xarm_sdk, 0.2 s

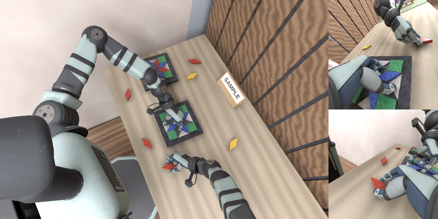R 309 -71 23, -59 4 -81, 7 100 0, 14, tips 13 21 104, 13 56 105, 6 38 52, -8 36 46. L 416 65 36, -31 -21 -93, -56 83 0, 33, tips 13 -8 104, 12 -69 105, 5 -37 62, -8 -34 55. Base. Camera 234 -135 906, 21 31 -93, 83 -56 0
right.set_servo_cartesian([308.8, -70.8, 22.6, 179.8, -36.1, 176.2])
right.set_gripper_position(145)
right.move_thumb(12.6, 20.7, 104.3)
right.move_index(13.0, 55.8, 105.5)
right.move_middle(5.8, 38.3, 52.4)
right.move_ring(-8.2, 36.0, 46.3)
left.set_servo_cartesian([416.3, 64.6, 36.1, 179.8, -22.0, -146.2])
left.set_gripper_position(345)
left.move_thumb(12.8, -7.7, 104.2)
left.move_index(12.4, -69.3, 105.3)
left.move_middle(4.9, -36.6, 62.2)
left.move_ring(-8.3, -33.9, 55.3)
base.move(0.0, 0.0, 0.0)

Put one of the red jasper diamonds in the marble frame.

right.set_servo_cartesian([322.0, -52.4, 49.8, 179.8, -36.2, 175.4])
right.set_gripper_position(0)
right.move_thumb(13.4, 32.8, 101.5)
right.move_index(14.5, 44.0, 102.4)
right.move_middle(5.8, 38.3, 52.3)
right.move_ring(-8.2, 35.6, 46.7)
left.set_servo_cartesian([414.7, 69.2, 52.8, 179.8, -22.3, -145.2])
left.set_gripper_position(306)
left.move_thumb(12.7, -11.2, 104.2)
left.move_index(12.5, -69.6, 105.3)
left.move_middle(4.7, -36.6, 61.9)
left.move_ring(-8.2, -33.9, 55.4)
base.move(0.1, -0.1, 0.0)
